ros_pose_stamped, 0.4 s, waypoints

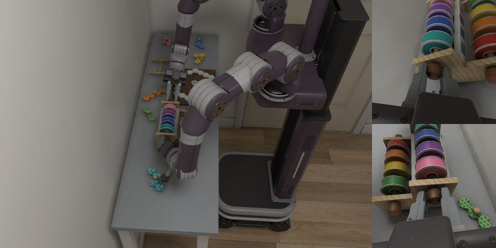R 441 54 104, 12 82 -56, 98 0 20, 24. L 442 276 101, 39 -81 -43, -73 1 -69, 24. Base. Camera 310 1069 1106, 5 -66 -75, -100 -7 0
right_pose: {position: {x: 0.4407, y: 0.0543, z: 0.1043}, orientation: {x: -0.592, y: -0.657, z: -0.389, w: 0.259}}
right_gripper: {position: 0.0244}
left_pose: {position: {x: 0.4421, y: 0.2761, z: 0.1006}, orientation: {x: 0.462, y: -0.708, z: 0.530, w: 0.070}}
left_gripper: {position: 0.0244}
base: {forward: 0.0000, left: 0.0000, turn_left: 0.000}

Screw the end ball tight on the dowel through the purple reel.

right_pose: {position: {x: 0.4394, y: 0.0557, z: 0.1013}, orientation: {x: -0.697, y: -0.500, z: -0.121, w: 0.499}}
right_gripper: {position: 0.0190}
left_pose: {position: {x: 0.4411, y: 0.2733, z: 0.1003}, orientation: {x: 0.214, y: -0.671, z: 0.677, w: -0.213}}
left_gripper: {position: 0.0192}
base: {forward: -0.0002, left: 0.0006, turn_left: 0.000}
